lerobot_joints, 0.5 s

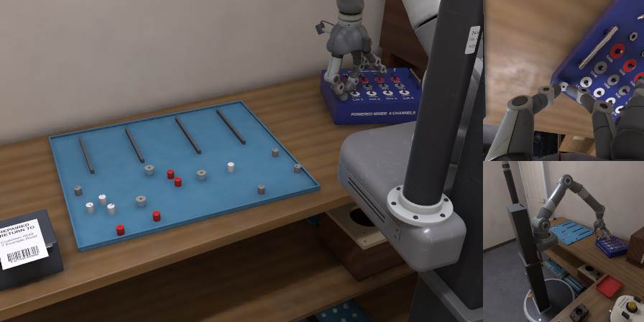R joints -12 41 -28 101 11 49 29, 614 -102 908, 2 -4 -100, 36 -93 5, 8, tips 0 -17 176, 30 125 157, 0 15 178, -30 124 158. Torso joints 787. Base. Camera -567 600 1549, 79 -28 -55, -33 -94 0
{"j1.pos": -12.3, "j2.pos": 41.3, "j3.pos": -28.3, "j4.pos": 100.9, "j5.pos": 10.8, "j6.pos": 49.5, "j7.pos": 28.6, "grip.pos": 5, "thumb_x.pos": 0.0, "thumb_y.pos": -16.6, "thumb_z.pos": 175.7, "index_x.pos": 30.3, "index_y.pos": 125.2, "index_z.pos": 156.5, "middle_x.pos": 0.0, "middle_y.pos": 14.7, "middle_z.pos": 178.3, "ring_x.pos": -30.3, "ring_y.pos": 123.6, "ring_z.pos": 158.1, "t1.pos": 786.6, "forward.pos": 0.0, "left.pos": 0.0, "turn_left.pos": 0.0}

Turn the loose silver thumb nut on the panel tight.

{"j1.pos": -13.7, "j2.pos": 43.1, "j3.pos": -30.0, "j4.pos": 100.7, "j5.pos": 13.4, "j6.pos": 49.3, "j7.pos": 35.3, "grip.pos": 6, "thumb_x.pos": 0.0, "thumb_y.pos": -16.9, "thumb_z.pos": 175.9, "index_x.pos": 30.3, "index_y.pos": 125.1, "index_z.pos": 156.5, "middle_x.pos": 0.0, "middle_y.pos": 15.0, "middle_z.pos": 178.4, "ring_x.pos": -30.3, "ring_y.pos": 125.1, "ring_z.pos": 157.3, "t1.pos": 786.4, "forward.pos": 0.0, "left.pos": 0.0, "turn_left.pos": 0.0}
